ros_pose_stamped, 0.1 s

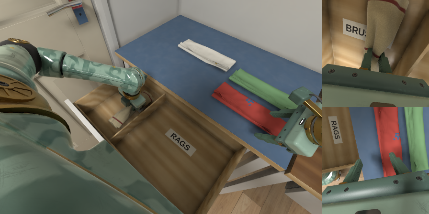R 517 -66 861, 32 41 -85, 94 -4 33, 70. L 385 391 673, 1 21 -98, -4 -98 -21, 17. Base. Head 40 56. Camera 177 46 1235, 43 36 -83, 64 -77 0
right_pose: {position: {x: 0.5166, y: -0.0660, z: 0.8611}, orientation: {x: -0.669, y: -0.692, z: -0.270, w: 0.030}}
right_gripper: {position: 0.0701}
left_pose: {position: {x: 0.3848, y: 0.3915, z: 0.6730}, orientation: {x: -0.994, y: 0.020, z: -0.002, w: 0.107}}
left_gripper: {position: 0.0174}
base: {forward: 0.0000, left: 0.0000, turn_left: 0.000}
head: {pan: 0.696, tilt: 0.978}

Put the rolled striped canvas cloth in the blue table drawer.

right_pose: {position: {x: 0.5168, y: -0.0661, z: 0.8610}, orientation: {x: -0.669, y: -0.692, z: -0.270, w: 0.029}}
left_pose: {position: {x: 0.3843, y: 0.3911, z: 0.6721}, orientation: {x: -0.994, y: 0.020, z: -0.002, w: 0.108}}
left_gripper: {position: 0.0115}
base: {forward: -0.0001, left: -0.0002, turn_left: 0.000}
